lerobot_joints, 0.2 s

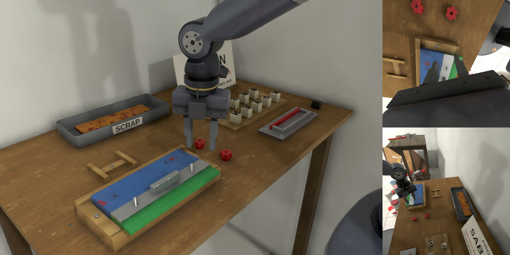R joints -19 31 92 0 57 -102, 466 138 98, 0 0 -100, -86 -52 0, 40. Torso joints 488. Base. Camera 44 571 455, 64 -61 -47, -69 -72 -1
{"j1.pos": -18.7, "j2.pos": 31.1, "j3.pos": 92.0, "j4.pos": 0.0, "j5.pos": 56.8, "j6.pos": -102.5, "grip.pos": 36, "t1.pos": 488.1, "forward.pos": 0.0, "left.pos": 0.0, "turn_left.pos": 0.0}

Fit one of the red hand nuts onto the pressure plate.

{"j1.pos": -12.1, "j2.pos": 30.3, "j3.pos": 93.6, "j4.pos": 0.0, "j5.pos": 56.1, "j6.pos": -121.6, "grip.pos": 37, "t1.pos": 488.1, "forward.pos": 0.0, "left.pos": 0.0, "turn_left.pos": 0.0}
